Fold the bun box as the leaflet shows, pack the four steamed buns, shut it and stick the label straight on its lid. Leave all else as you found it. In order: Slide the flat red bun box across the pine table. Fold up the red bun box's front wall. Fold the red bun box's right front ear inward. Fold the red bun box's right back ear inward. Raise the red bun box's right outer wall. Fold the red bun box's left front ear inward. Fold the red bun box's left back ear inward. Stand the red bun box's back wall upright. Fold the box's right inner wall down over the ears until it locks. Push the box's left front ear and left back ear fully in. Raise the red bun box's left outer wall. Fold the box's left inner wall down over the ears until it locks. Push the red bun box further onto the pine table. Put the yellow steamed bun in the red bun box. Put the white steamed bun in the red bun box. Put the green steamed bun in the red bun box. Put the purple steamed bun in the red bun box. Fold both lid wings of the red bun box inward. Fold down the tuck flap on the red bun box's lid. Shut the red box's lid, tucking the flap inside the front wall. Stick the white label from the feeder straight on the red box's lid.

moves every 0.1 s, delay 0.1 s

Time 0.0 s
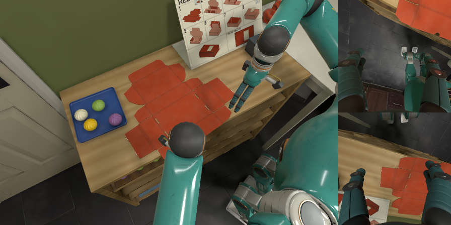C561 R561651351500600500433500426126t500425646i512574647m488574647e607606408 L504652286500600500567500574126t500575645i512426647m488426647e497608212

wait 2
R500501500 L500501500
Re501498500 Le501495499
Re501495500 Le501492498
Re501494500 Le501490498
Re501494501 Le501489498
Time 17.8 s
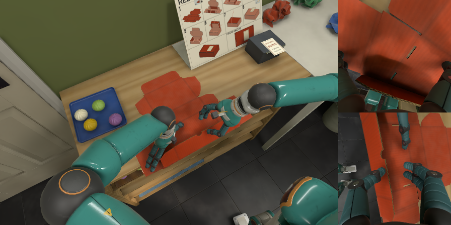C561 R529667330448585508467472590038t500472646i512527646m488527646e633620330 L490685314499600500558501581126t500602625i512398629m488398628e457587259

R535501486t500500499i500502500m500502500
R541508495t500499500e543498494
R545512503500500500500t500498500e548495491
R545514513t500497500e548493489
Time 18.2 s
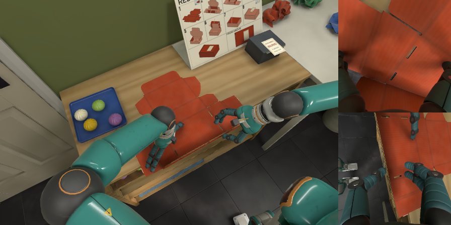C561 R543666324448585511469469590040t500473645i512530646m488530646e647620329 L490685314499600500558501581126t500603625i512398629m488398628e457587259

R540514519t500497500
R524508514
Lt500497502
R499501501
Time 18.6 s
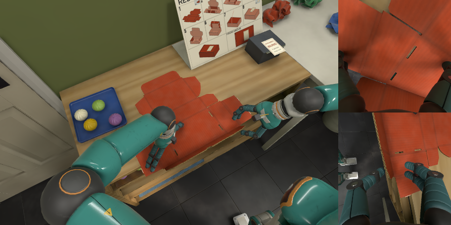C561 R559671330448584511469469590043t500470645i512530646m488530646e664617325 L490685314499600500558501581126t500603625i512398629m488398629e457587259

R499501501 Li500502501
R499500503499499500500t500495500i500505500m500505500
R492497513497495498500t500490500i500510500m500510500
R484494523495491495500
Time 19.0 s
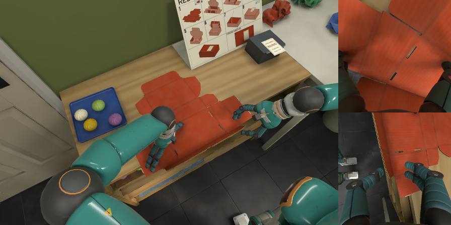C561 R559671331448585510468470590045t500469645i512530646m488530646e664617325 L490685314499600500558501581126t500602625i512398629m488398628e457587259

R479493524494489494500
R477493520494488495500t500498500 Lt500497502
R473494512493487495500
R468496505493488495500t500499501i500502500m500502500
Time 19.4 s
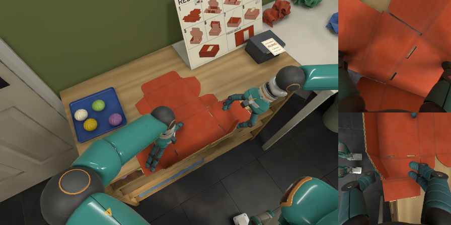C561 R552668339454588495453480586063t500459645i512539646m488539646e652612330 L490685314499600500558501581126t500602625i512398629m488398628e457587259

R467499496494489496500
R471501490495490497500 Li500501501
R478503488496491498500
R484505488497493499500
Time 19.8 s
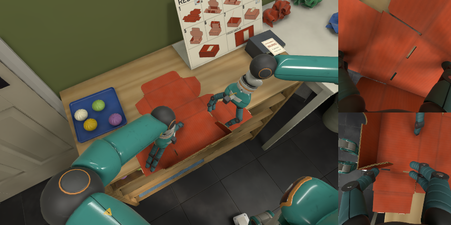C561 R539667337461590479437491578066t500457646i512540646m488540646e633612332 L490685314499600500558501581126t500602625i512398628m488398628e457587259

R491504492t500501500
R498501500500500500500t500503499i500497500m500497500 Lt500498502
R506493513503504501500t500507499i500495500m500495500 Li500503502
R512486525504508501500t500511498i500491499m500491499
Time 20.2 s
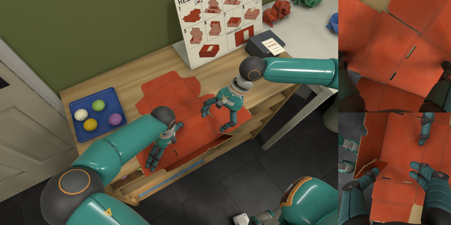C561 R535668335463590475433493574063t500459645i512539646m488539646e629612332 L490685314499600500558501581126t500602625i512397628m488397628e457587259

R517487529501510502500t500504500i500497500m500497500 L501509498501500500500i500503502
R520493527496509503500t500493500i500506500m500506500e521496501 L501509498503500500500m500504503
R521498524490508504500t500486501i500513501m500513501e519501499 L501508498505501501500
R520499521486507504500t500487500i500512500m500512500 L501508498507500502500
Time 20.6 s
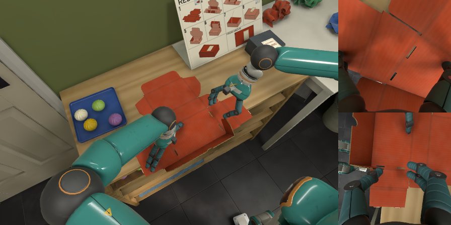C561 R541663345458589480442491581055t500464645i512536646m488536646e636610333 L490685314498600501558500581126t500602625i512398628m488397628e457586259

R520500519484506504500i500507500m500507500 L501507498510500503500
R519502519484505503500t500497500 L500507498512501504500
R520505522487504503500 L500506498513501504500e495500493
R519510525491503502500 L501506498514501504500e495501493
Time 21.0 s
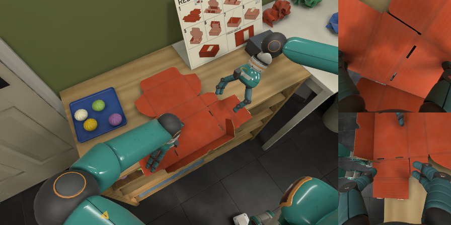C561 R550662353451580465450507587078t500452645i512547647m488547647e639613332 L490684314491599512559496581126t500602625i512398629m488397628e456585257

R516524526 L500506499513501504500t500497503
R509535523499500500500 L500506499511501503500
R504527514 L500507500
R501510506 Li500501501m500504503
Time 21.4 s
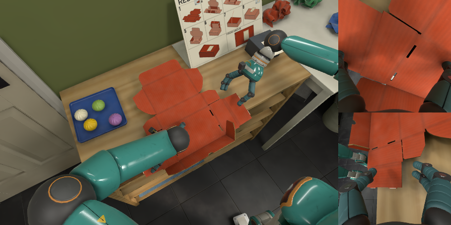C561 R556671364448575460452514587079t500451645i512547647m488547647e634617331 L490683314483595527560488579126t500602625i512398629m488398628e455584255

hold
hold
hold
hold
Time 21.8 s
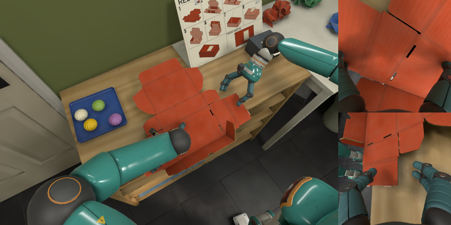C561 R557674365448576460452513587079t500451645i512547647m488547647e632618331 L490683314482594528560488579126t500602626i512397628m488397628e455585255

R499502501
R499503500
R499502500
Lt500497502
hold
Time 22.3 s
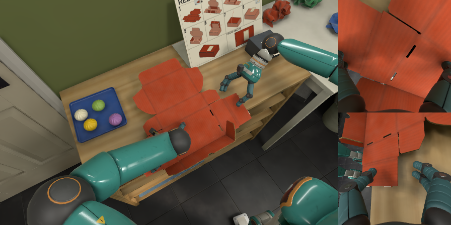C561 R556674365448576460452514587079t500451645i512547647m488547647e632618331 L490683314482594528560488579126t500602626i512397628m488397628e455585255

hold
R487502497
R476504493
R476501490501500499500
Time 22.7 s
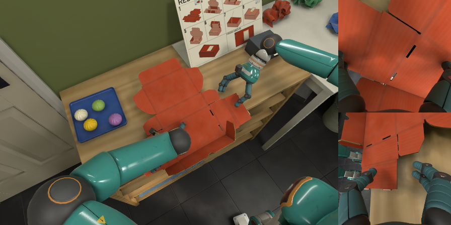C561 R553675364448576460452514587079t500451645i512547647m488547647e631618330 L490683314482594528560488579126t500602625i512397628m488397628e455585255

R484494490503499499500 Li500503502m500505504
R492481489508497499500
R495472487512496497500e522481506
R488476487511494492500e501476507 L499509500497500496500
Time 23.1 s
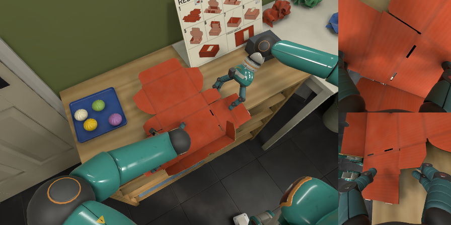C561 R547669359451580465450507586079t500451645i512548647m488547647e631617331 L490683314482594528560487579126t500602625i512398629m488397628e455585255

R479487490507492488500e472478506 L499510501490500493500
R472498493502492486500e449484501 L499512501486500491500
R470503495498493486500 L499512500485500491500
R472507495498494488500 L499511500488500492500
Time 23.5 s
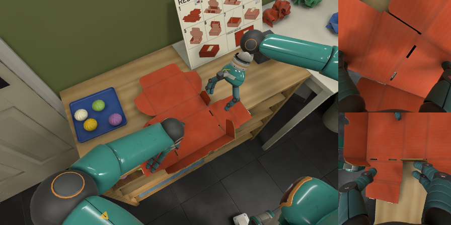C561 R539665355469590468443509581079t500451645i512548647m488547647e622608333 L490684314491599513559495581126t500602625i512398629m488397628e456583257

R476512495499495491500 L500511499492500493500i500501501
R482514495500496494500 L500510499495500494500
R487514495501497496500 L500509499497500496500
R493509498 L500509498
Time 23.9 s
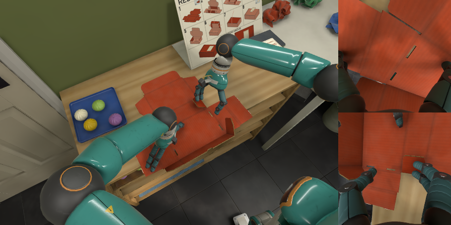C561 R530670352482592465439518577079t500451645i512548647m488547647e598606325 L490685314499600500559501581126t500602625i512397628m488397628e458585260

R500503502500500500500 Lm500506504
R518493510495504503500 Li500503502
R535486516490508505500i500499500
R540487516493507505500
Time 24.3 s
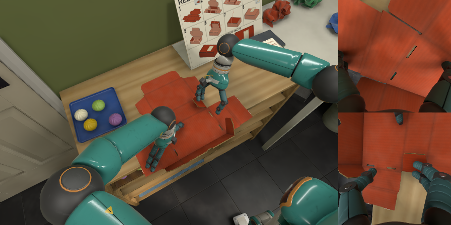C561 R534669354480590462441520578079t500451645i512547647m488547647e598606325 L490685314499600500559501581126t500602625i512398629m488398629e458585260

R536493509500504504500t500501500
R529498502508502503500t500506500i500496500m500496500e559500512
R524500497513501501500t500503500i500497500m500497500 Lm500504503
R520500493516500500500t500505500i500496500m500496500
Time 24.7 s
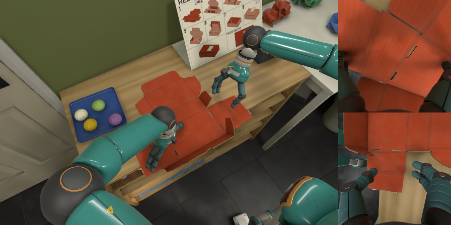C561 R549666357473591467445513582074t500454645i512545647m488546647e621608332 L490685314499600499559501581126t500602625i512398629m488398629e458585260

R518501491517500500500t500501500i500499500m500499500
R517502489518501500500t500503500i500497500m500497500
R515502488518501500500t500511499i500491499m500491499 Li500501501
R515503486518501499500t500503500i500496500m500496500
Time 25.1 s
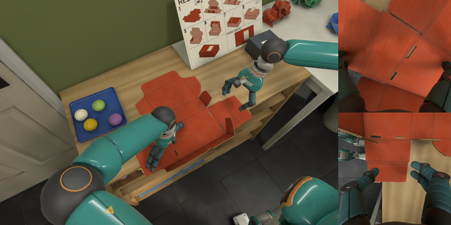C561 R557666354472596493446490584068t500457645i512542647m488543647e641605334 L490685314499600500559501581126t500602625i512398629m488398629e458585260

R516506485519501500500t500509499i500493499m500493499 Lm500504503
R517510483519501500500t500499500i500500501m500499500
R517515482518501500500t500500501i500499500m500499500
R516519480518501500500i500500501m500499501
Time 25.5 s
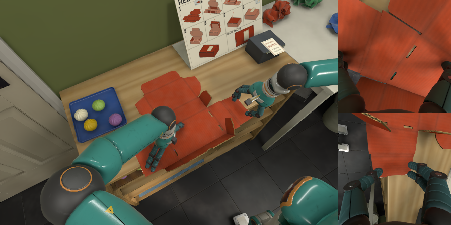C561 R565670348473594521448467579055t500464645i512537646m488536646e653604332 L490685314499600500559501581126t500602625i512397628m488398628e458585260

R515522480518501500500i500499500
R509515486513500501500
R502506494506500501500 Li500503502
hold
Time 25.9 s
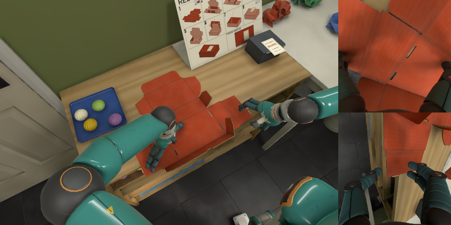C561 R570677342471587541449450570056t500463646i512536647m488536647e658611329 L490685314499600500559501581126t500602625i512397628m488398628e458585260

R499501501500500499500 Lt500498503
hold
Lt500497503
R498505504
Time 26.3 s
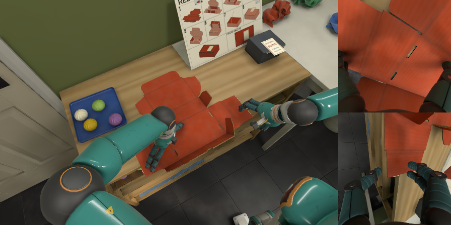C561 R570677342472586542449450570056t500463646i512536647m488535647e658612329 L490685314499600500559501581126t500603625i512398629m488398629e458585260

R496511508
R493510513e493501502
R491503518e491497504 Li500501501
R491492515500498499500e493492505 Lt500496503m500503503
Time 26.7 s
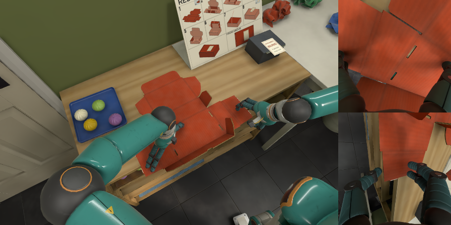C561 R568680346472586542449450570056t500463646i512536647m488535647e656613329 L490685314499600500559501581126t500603625i512398629m488398629e458585260

R493483506500495498500e497487505
R493470501501490497500t500501499e498477506
R490462497500486496500
R485461494500484494500t500503499 Lm500505504
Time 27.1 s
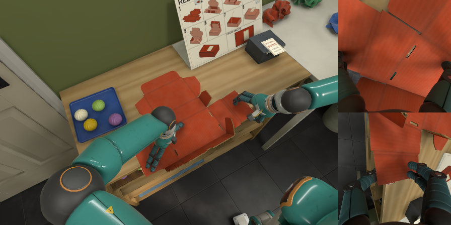C561 R565671348471587539440451563057t500461646i512536647m488535647e654607331 L490685314499600500558501581126t500602626i512397628m488397628e458585260

R480465491499483492500
R474472487499483491500t500503500 Li500503503
R470477486499484490500 Lm500506504
R468482484499485489500
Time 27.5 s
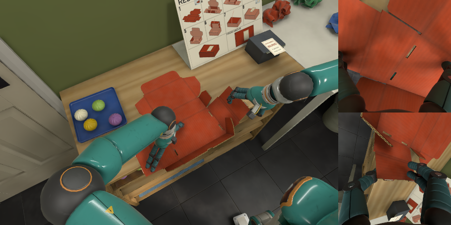C561 R556657342472591531421460547056t500463645i512536647m488535647e647596334 L490685314499600500558501581126t500602625i512397628m488397628e458585260

R466487483499487489500t500502500 Li500504503
R464494481499488489500
R463500480499488488500e446492497
R464504481499491491500e450495494
